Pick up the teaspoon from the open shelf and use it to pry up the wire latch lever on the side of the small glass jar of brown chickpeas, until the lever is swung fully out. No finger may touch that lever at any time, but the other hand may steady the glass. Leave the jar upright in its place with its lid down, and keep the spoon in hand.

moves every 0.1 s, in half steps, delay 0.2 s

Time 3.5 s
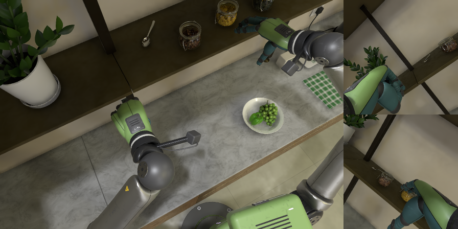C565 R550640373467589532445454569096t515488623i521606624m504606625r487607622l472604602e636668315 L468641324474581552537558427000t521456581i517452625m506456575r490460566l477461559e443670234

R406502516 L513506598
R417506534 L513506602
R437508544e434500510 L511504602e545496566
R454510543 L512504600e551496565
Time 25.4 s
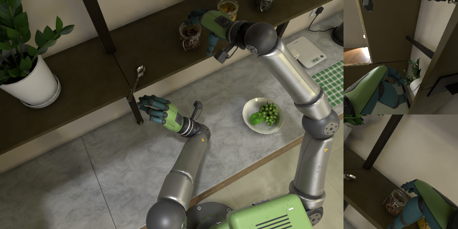C565 R515642384467588533445454569096t515488623i521606624m504606625r487607622l472604602e603665320 L470662336403495522495600501025t514473624i524433625m506433625r490460566l479461559e491652253

L488502526500516500500e452514508
L484502525500514500500e449516510
L481502521500510500500e449518510
L476500516500506500500e452518508
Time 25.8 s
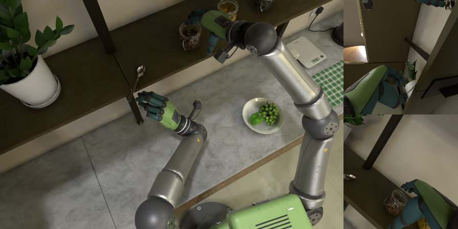C565 R515642384467588533445454569096t515488623i521606624m504606625r487607622l472604602e603665320 L467663341405495532495600501025t514473624i524433625m506433625r490460566l479461559e481655255

L474498511e455518505
L479498508e465516504
L486500506e476512503
L493500502
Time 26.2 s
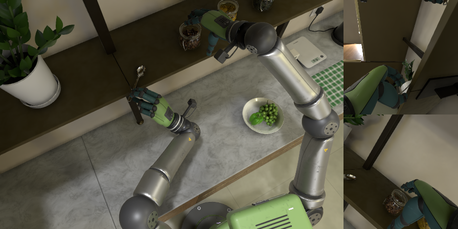C565 R515642384467588533445454569096t515488623i521606624m504606625r487607622l472604602e603665320 L463662344406495535495600501025t514473624i524433625m506433625r490460566l479461559e473658256

hold
hold
hold
L498500499t501497500i500502500m500503500e491504502
L498500501t501495500i500504500m500505500e487508502
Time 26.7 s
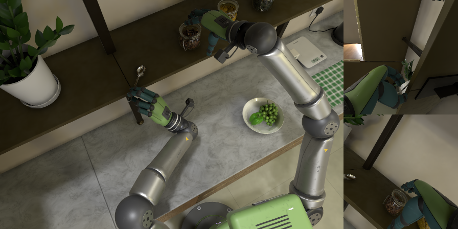C565 R515642384467588533445454569096t515488623i521606624m504606625r487607622l472604602e603665320 L462663344406495535495600501025t514473624i524433625m506433625r490460566l479461559e470659256

Lt500495500m500505500e491506503
Lt500496500i500504500m500505500
Lt500496500i500504500m500505500
Lt500496500i500504500m500505500
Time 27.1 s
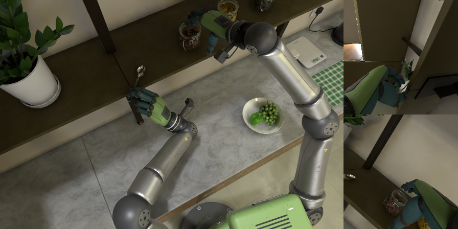C565 R515642384467588533445454569096t515488623i521606624m504606625r487607622l472604602e603665320 L461663345406495535495600501016t515468624i524437625m506438625r490460566l479461559e468660257

Lt500496500i500504500m500506500
Lt500496500i500504500m500506500
Lt500496500i500504500m500506500
Lt500496500i500505500
